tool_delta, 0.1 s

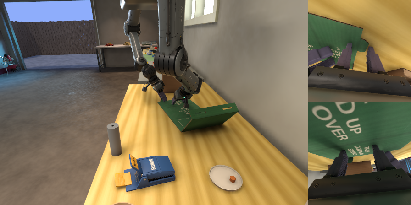R 147 426 972, -17 73 66, -97 0 -25, 61. L 54 428 1032, 44 90 2, -30 12 95, 37. Base. Camera 447, -1 40 91, 100 3 0

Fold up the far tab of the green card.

R510503507500502500500 L502487502502500499499 B500500500
